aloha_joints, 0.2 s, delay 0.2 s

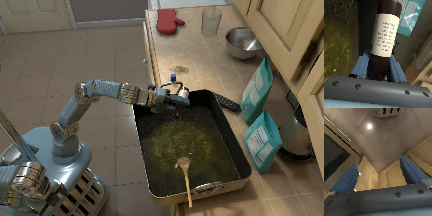R joints -23 10 1 67 -20 110 18, 425 -202 923, 0 0 -100, 0 100 0, 94. L joints -7 26 22 47 -77 58 -43, 703 301 1063, 87 39 -30, 25 19 95, 40. Torso joints 242. Camera 902 -344 1820, -27 60 -75, 91 42 0
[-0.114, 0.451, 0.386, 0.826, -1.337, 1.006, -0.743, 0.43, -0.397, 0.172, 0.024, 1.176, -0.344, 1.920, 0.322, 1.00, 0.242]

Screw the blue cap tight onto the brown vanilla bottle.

[-0.120, 0.435, 0.390, 0.814, -1.282, 1.015, -0.498, 0.02, -0.407, 0.105, 0.051, 1.247, -0.296, 1.788, 0.286, 0.93, 0.242]
